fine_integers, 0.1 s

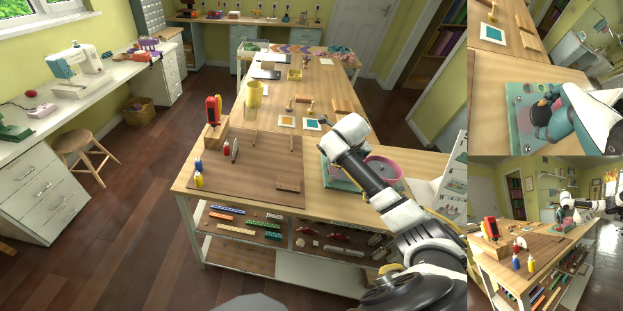R 402 -620 96, -2 -3 -100, 22 -98 2, 50, tips 16 12 125, 23 78 126, 6 77 125, -10 43 56, -22 42 51. Base. Head -23 42. Camera 75 -39 617, 67 -28 -69, -39 -92 0
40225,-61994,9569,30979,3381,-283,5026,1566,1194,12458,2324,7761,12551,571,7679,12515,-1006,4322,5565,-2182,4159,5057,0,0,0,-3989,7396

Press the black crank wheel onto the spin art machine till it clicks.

40204,-61975,9289,31005,3385,-344,3558,1713,4511,11752,2177,6078,12240,527,5955,12009,-1018,4348,5544,-2142,4159,5057,-14,2,-2,-3987,7393
